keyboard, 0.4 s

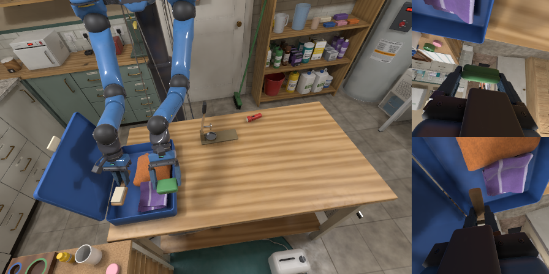R -403 684 373, -1 94 -34, 100 0 -2, 21. L -201 642 332, 9 69 -72, 99 0 12, 81. Base. Camera 837, -6 75 65, 100 8 0

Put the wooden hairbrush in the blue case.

R> f36 x6 L> f35 x6
